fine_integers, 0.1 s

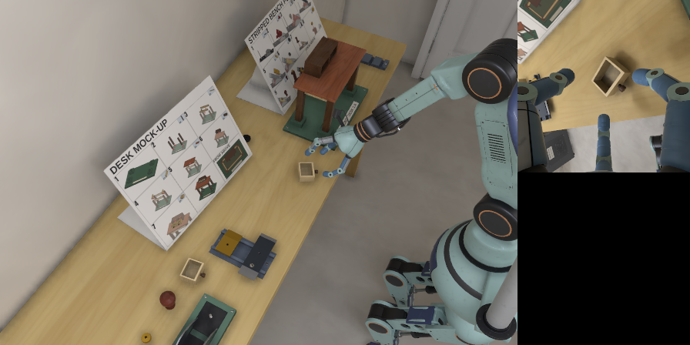R 460 -35 77, 58 33 -74, -65 -37 -67, 79, tips 0 -48 147, 41 24 147, -41 24 146. Base. Camera 227 810 1167, 27 -53 -80, -88 -47 1
45975,-3492,7718,-21318,12471,-4791,7934,0,-4799,14667,4109,2378,14660,-4106,2396,14646,0,0,0

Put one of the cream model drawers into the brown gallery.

46152,-3398,7518,-21323,12466,-4796,7976,0,-4760,14684,4132,2398,14663,-4129,2414,14649,4,0,0
